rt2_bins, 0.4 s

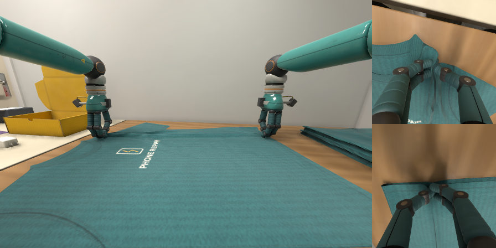R 667 -305 19, 0 0 -100, -100 0 0, 0, tips 0 -7 146, 12 0 145, -12 6 148. L 665 313 16, -1 1 -100, 100 0 -1, 0, tips 0 8 142, 12 -9 145, -12 -8 144. Base. Head 0 15. Camera 192 0 183, 97 0 -26, 0 -100 0

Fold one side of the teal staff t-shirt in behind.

0 128 128 131 128 128 128 255 128 117 136 128 137 134 128 138 134 128 128 128 128 128 128 255 128 128 128 128 128 128 128 128 128 128 128 128 128 128
